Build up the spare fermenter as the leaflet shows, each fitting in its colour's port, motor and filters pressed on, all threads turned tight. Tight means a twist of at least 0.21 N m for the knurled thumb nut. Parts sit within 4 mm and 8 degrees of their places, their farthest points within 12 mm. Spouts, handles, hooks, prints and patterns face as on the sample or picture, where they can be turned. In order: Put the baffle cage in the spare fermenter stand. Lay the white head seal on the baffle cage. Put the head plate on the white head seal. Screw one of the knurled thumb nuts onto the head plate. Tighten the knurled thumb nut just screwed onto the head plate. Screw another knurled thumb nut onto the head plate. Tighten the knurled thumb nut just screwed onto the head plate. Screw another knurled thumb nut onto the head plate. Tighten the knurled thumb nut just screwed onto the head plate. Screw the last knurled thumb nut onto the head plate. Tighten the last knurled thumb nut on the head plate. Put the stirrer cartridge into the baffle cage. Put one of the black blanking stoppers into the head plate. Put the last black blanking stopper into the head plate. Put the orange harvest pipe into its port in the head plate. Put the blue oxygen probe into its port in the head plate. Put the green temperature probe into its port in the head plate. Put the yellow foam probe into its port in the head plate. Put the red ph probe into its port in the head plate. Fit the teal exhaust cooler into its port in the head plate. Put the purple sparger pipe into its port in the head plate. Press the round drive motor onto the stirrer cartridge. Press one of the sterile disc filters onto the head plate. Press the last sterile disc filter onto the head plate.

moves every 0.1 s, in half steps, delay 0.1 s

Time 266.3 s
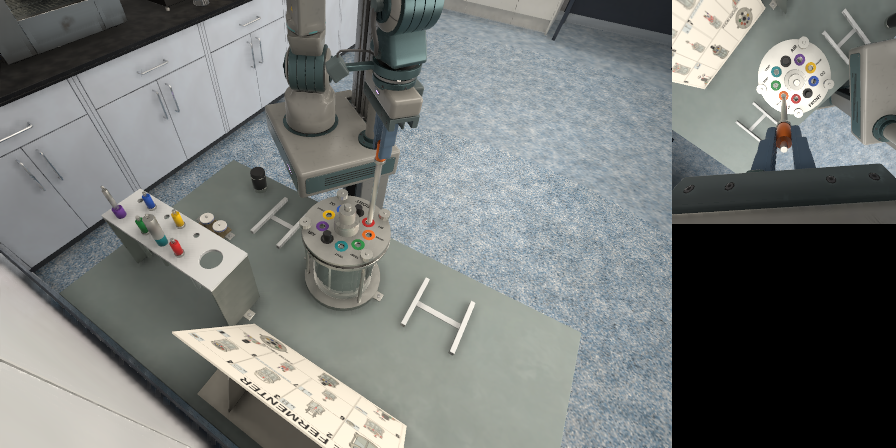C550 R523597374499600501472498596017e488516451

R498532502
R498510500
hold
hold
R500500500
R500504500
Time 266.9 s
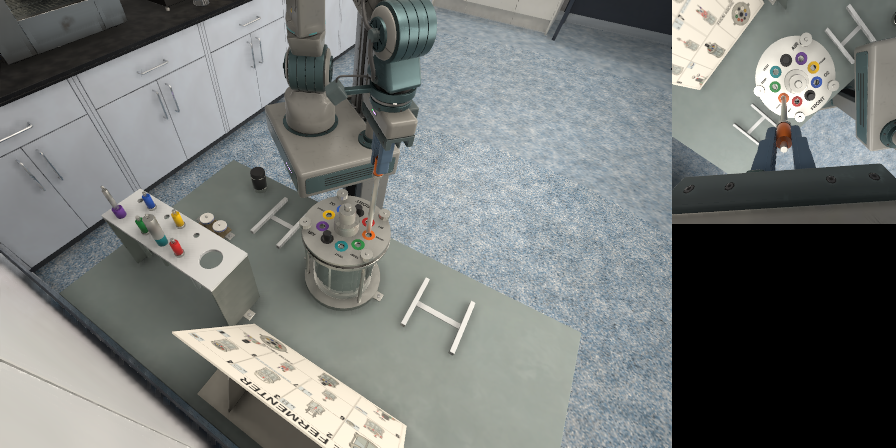C550 R523603374499600501472499596017e488517449

R500508500
R500510500498502500500
R500510500
R500508500
R500510502
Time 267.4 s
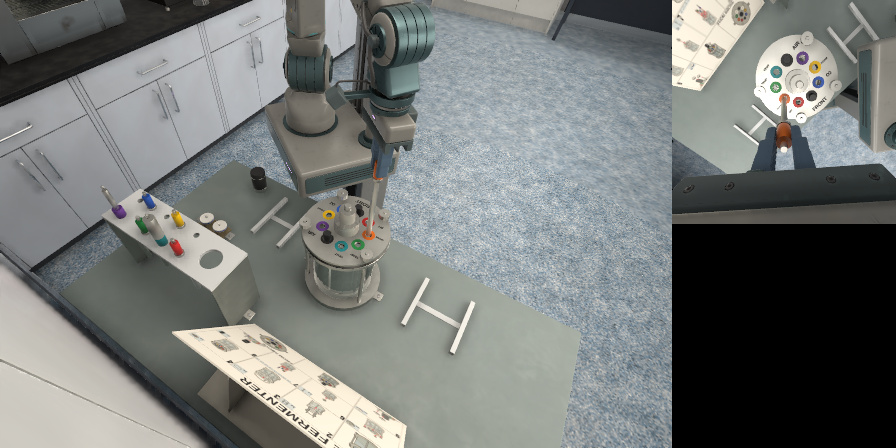C550 R523605374499600500473500596017e488517448

R500510502
R500510500
R500508500
R500512500
hold
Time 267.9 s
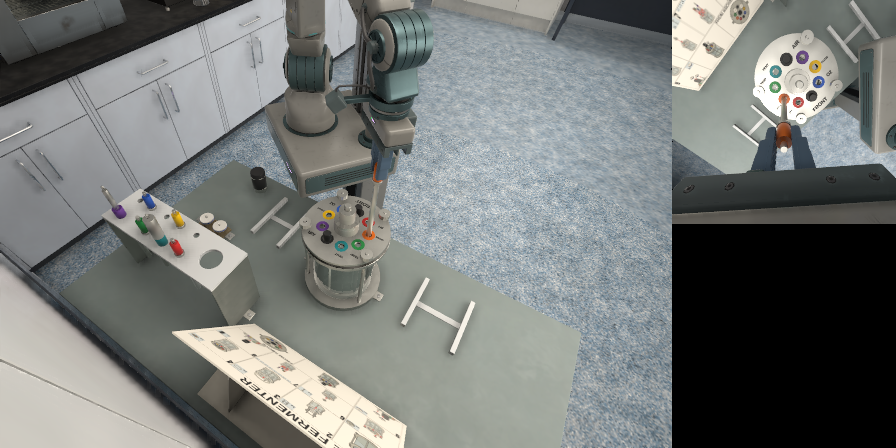C550 R523607374499600500473499596017e488517448

R498508498
hold
hold
R500528500
R500554500
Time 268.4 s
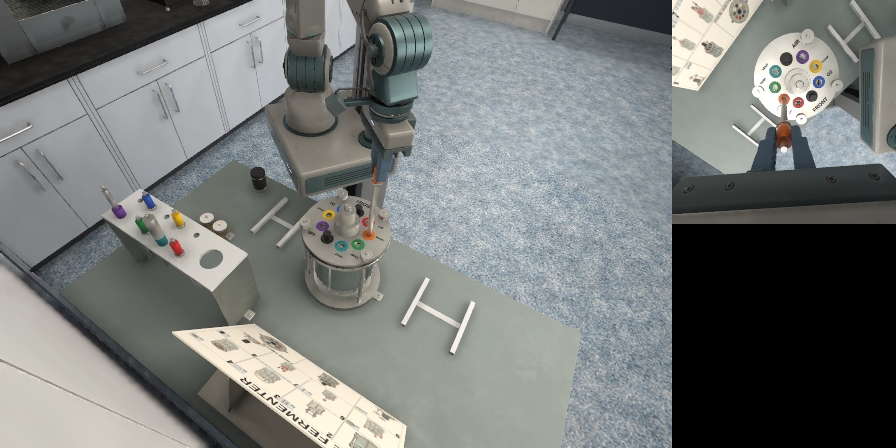C550 R523608374500600501473499596017e488517447

R498570500
R498574500
R498574500
R500576500
R500576500
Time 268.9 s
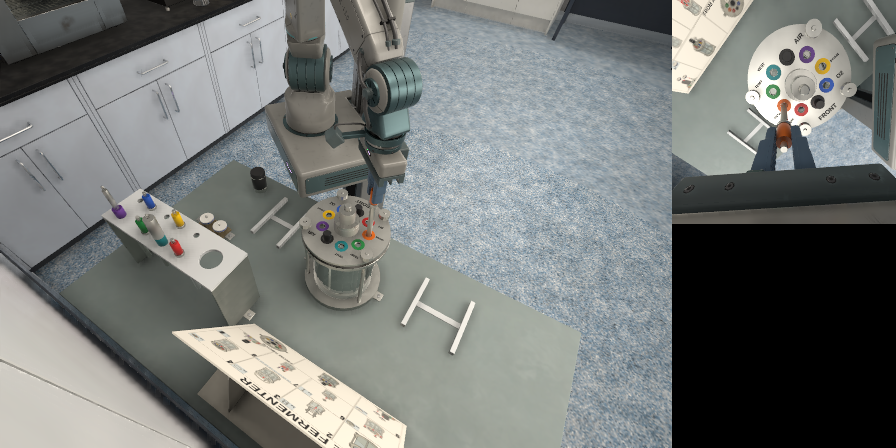C550 R523624374500600500473499596017e487520441

R498576500
R498574500
R498574500e499524454
R498564500
R498554500
